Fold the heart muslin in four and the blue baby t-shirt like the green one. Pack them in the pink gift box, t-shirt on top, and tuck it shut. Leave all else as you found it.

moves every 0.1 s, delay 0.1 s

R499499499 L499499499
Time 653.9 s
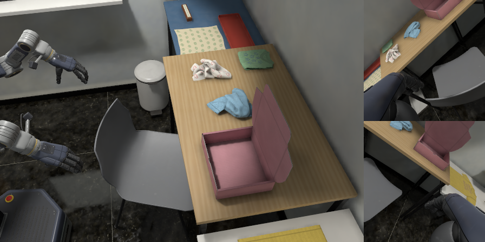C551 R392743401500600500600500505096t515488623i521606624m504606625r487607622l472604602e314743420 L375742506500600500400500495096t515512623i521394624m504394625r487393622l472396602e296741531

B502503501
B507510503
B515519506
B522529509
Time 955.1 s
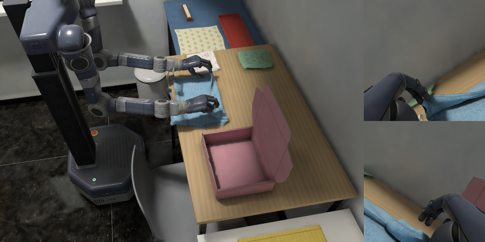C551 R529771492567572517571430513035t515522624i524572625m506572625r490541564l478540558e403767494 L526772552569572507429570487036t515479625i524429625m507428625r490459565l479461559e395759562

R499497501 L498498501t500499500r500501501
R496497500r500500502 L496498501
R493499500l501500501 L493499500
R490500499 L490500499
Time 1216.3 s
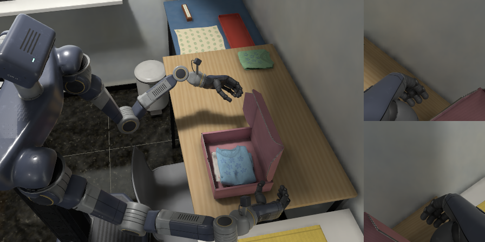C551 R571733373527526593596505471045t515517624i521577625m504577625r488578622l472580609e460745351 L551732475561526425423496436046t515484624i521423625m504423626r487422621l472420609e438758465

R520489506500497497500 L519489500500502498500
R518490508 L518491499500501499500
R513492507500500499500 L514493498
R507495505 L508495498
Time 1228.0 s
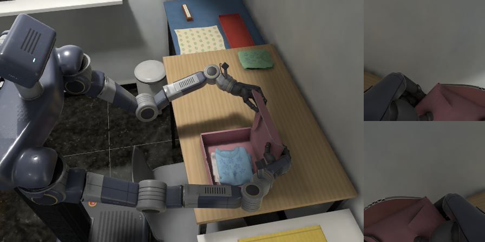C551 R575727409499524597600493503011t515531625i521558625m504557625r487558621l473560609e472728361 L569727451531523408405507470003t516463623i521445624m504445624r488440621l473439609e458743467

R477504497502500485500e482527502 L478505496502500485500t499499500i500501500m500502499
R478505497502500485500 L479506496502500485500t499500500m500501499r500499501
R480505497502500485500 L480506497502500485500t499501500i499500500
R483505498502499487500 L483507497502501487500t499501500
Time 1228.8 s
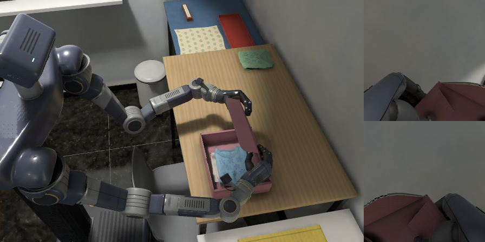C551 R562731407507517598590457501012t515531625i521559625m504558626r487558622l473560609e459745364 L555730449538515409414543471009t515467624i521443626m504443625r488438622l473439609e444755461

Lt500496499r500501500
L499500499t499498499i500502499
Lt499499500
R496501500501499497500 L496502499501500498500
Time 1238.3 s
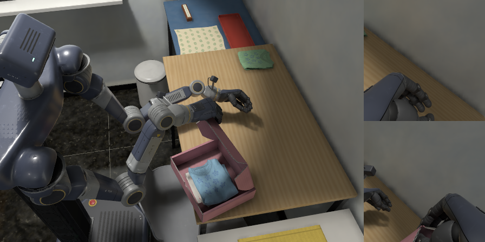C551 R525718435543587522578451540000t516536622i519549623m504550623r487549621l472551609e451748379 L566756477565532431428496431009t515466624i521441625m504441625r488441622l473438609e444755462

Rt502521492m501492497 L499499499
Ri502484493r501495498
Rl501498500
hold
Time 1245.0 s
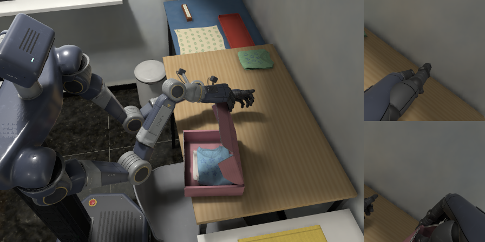C551 R539718451548587509586451516000t516535623i520548625m505546623r488545621l473548609e456736392 L566756477565532431428497431000t564404580i523419605m504415611r487421606l468430592e444755462

R499499499501500494500t500498500i501502500m499502500r499502500l500502500 Ll500501500
R499499498501500494500t500498500i500503500m500503500r500504500l500504500
R499499497501500494500t500498500i501507501m500505500r500505500l499505500
R499499497501500493500t500491500i501514499m500513500r499515500l498516501
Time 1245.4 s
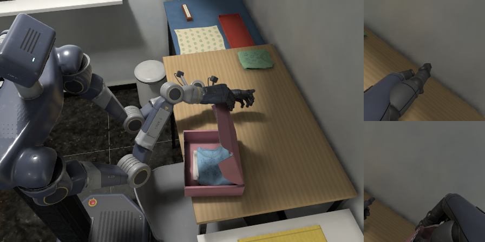C551 R540717451555583510582444515003t516531624i521549625m504549624r487548621l473551609e455738391 L566756477565532431428497431000t564405580i523419605m504416611r487422605l469432591e444755462

R499499497501500493500t499480500i501529499m500523501r499525501l499523501
R499499497501500494500t499481500i499526497m500519501r500520501l500520500
R499499497501500494500t499491501i499515500m500515502
R498498498501500494500t500502501r501507500l501507499
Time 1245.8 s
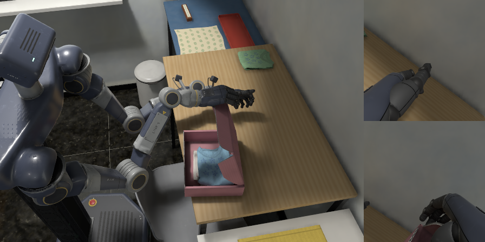C551 R540717450563577511576437514046t515512624i522576624m504570624r487571622l472573610e453742388 L566756477565532431428497431000t564405580i523419605m504416611r487422605l469432591e444755462

R498498498502500494500t500506500i500499501
R499498498502501494500m500502500
R500497499501500496500t500502500
R501497500500500498500
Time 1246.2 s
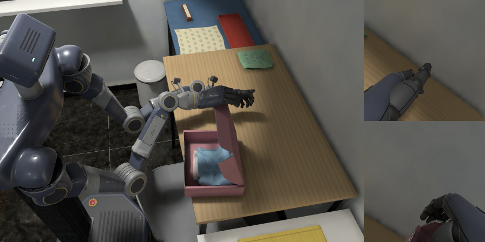C551 R540716449569571513570430512044t515517624i521577625m504576626r488577622l473579609e451744386 L566756477565532431428497431000t564405580i523419605m504416611r487422605l469432591e444755462

hold
R499499499
hold
hold
R490495498
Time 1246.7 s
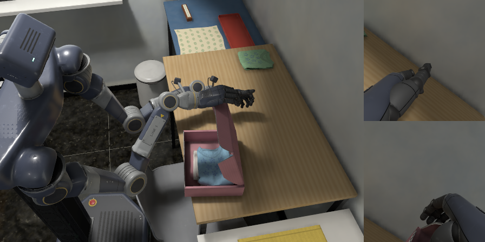C551 R541716450570571512569429512044t515517624i521576625m504576626r488577622l473579609e451744386 L566756477565532431428497431000t564405580i523419605m504416611r487422605l469432591e444755462

R480489498
R472484499
R468480500
R467477499
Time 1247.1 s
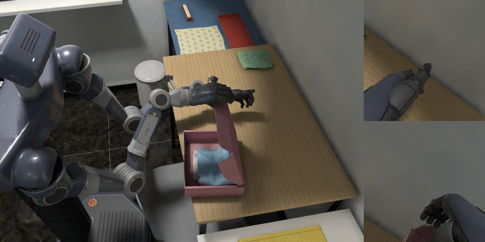C551 R532711449570570513569429512044t515517624i521576625m504576626r488577622l473579609e450745387 L566756477565532431428497431000t564405580i523419605m504416611r487422605l469432591e444755462

R467476498
R467479496
R466484493
R465493488
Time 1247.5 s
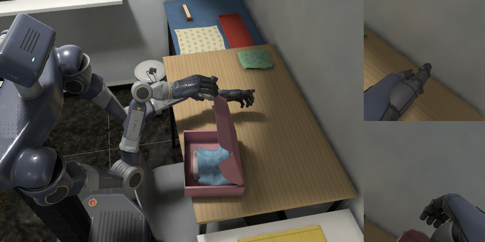C551 R518702448570570513569429512044t515517624i521576625m504576626r488577622l473579609e448744390 L566756477565532431428497431000t564405580i523419605m504416611r487422605l469432591e444755462

R466504484500500501500
R471515482500501502500
R477524483499502503500
R481530485499502504500
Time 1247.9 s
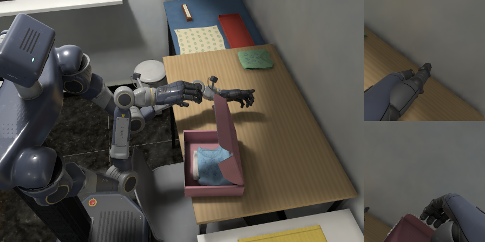C551 R505705441569572512571430512044t515517624i521576625m504576626r488577622l473579609e443749388 L566756477565532431428497431000t564405580i523419605m504416611r487422605l469432591e444755462

R483532485500502505500
R483532485500503505500
R483532485499503504500
R484532486499502504500
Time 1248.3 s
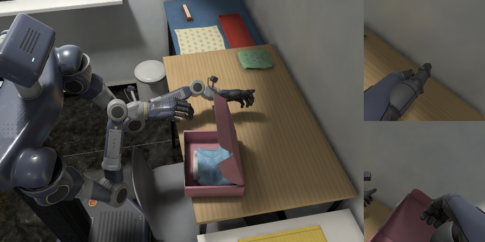C551 R497719435564576509576435510044t515517624i521576625m504576626r488577622l473579609e435757381 L566756477565532431428497431000t564405580i523419605m504416611r487422605l469432591e444755462

R484532486500502505500
R486533486500503505500
R487534486499503505500
R488534487499502504500
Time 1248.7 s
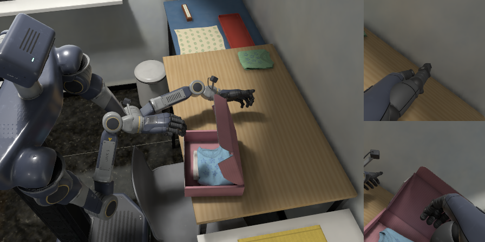C551 R491734429559580506580441507044t515517624i521576625m504576626r488577622l473579609e425764371 L566756477565532431428497431000t564405580i523419605m504416611r487422605l469432591e444755462

R489534487500502504500
R490534487500503505500
R490535487499503505500
R491536489499502504500
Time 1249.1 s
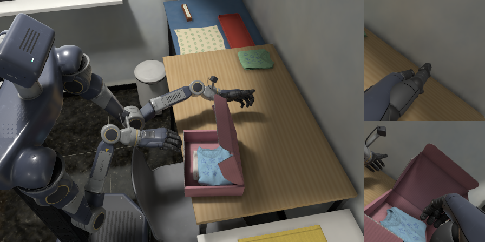C551 R487749423554584504584446505044t515517624i521576625m504576626r488577622l473579609e415767362 L566756477565532431428497431000t564405580i523419605m504416611r487422605l469432591e444755462

R493536491500502503500
R498537494500502502500
R503536497
R505527500
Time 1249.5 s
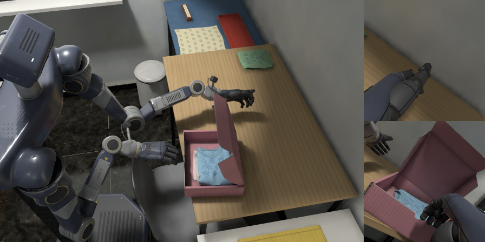C551 R485766420550586502586450503044t515517624i521576625m504576626r488577622l473579609e407768354 L566756477565532431428497431000t564405580i523419605m504416611r487422605l469432591e444755462

R503517500
R501507500
hold
hold
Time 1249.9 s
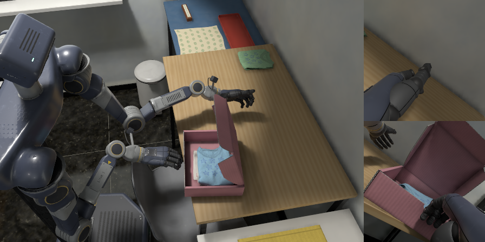C551 R486772420550586502586450502044t515517624i521576625m504576626r488577622l473579609e404768352 L566756477565532431428497431000t564405580i523419605m504416611r487422605l469432591e444755462

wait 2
R503499499
R506499499
R507500500
R507500500
